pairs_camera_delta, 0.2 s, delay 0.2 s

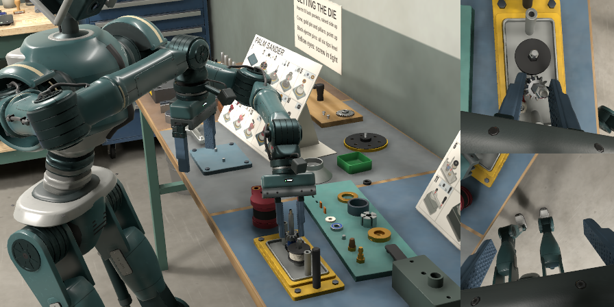R -65 1 1472, 6 92 39, -39 38 -84, 110. L 128 164 1555, 6 99 -9, -100 6 0, 29. Base. Camera 832, -6 -92 -39

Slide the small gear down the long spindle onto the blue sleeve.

R: position x=+0 y=+0 z=+0 | L: position x=-1 y=+0 z=-1 grip=+15
